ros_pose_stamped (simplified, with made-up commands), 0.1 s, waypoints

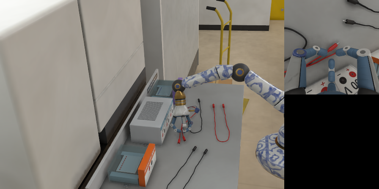R 611 52 34, -16 42 -89, 64 73 24, 24, tips 0 -20 133, 17 10 133, -17 10 132. Base. Camera 313 1602 1109, 28 -84 -47, -96 -28 -7
pose: {position: {x: 0.6108, y: 0.0523, z: 0.0342}, orientation: {x: -0.318, y: -0.919, z: -0.179, w: 0.149}}
gripper: {position: 0.0244}
thumb: {thumb_x: 0.0000, thumb_y: -0.0205, thumb_z: 0.1329}
index: {index_x: 0.0174, index_y: 0.0099, index_z: 0.1326}
middle: {middle_x: -0.0175, middle_y: 0.0100, middle_z: 0.1325}
base: {forward: 0.0000, left: 0.0000, turn_left: 0.000}

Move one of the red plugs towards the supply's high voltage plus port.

pose: {position: {x: 0.6070, y: 0.0632, z: 0.0227}, orientation: {x: -0.318, y: -0.918, z: -0.183, w: 0.153}}
gripper: {position: 0.0242}
index: {index_x: 0.0175, index_y: 0.0096, index_z: 0.1326}
middle: {middle_x: -0.0176, middle_y: 0.0100, middle_z: 0.1324}
base: {forward: -0.0001, left: 0.0006, turn_left: 0.000}
